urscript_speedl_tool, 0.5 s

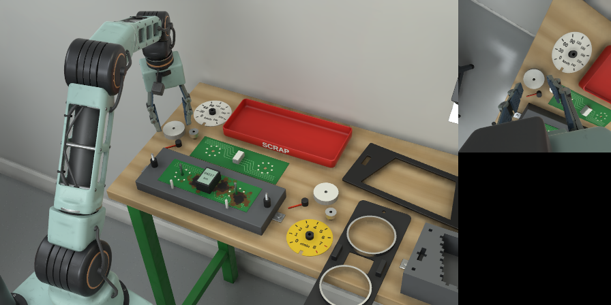R -249 1144 1282, 0 100 0, 97 0 24, 64. Base. Camera 1163, -6 70 71, 100 9 0

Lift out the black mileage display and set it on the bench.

speedl(in_tool([-0.189, 0.038, -0.090, 0.00, 0.00, 0.61]), a=5)
rq_move(163)
set_base([0.000, 0.000, 0.000])
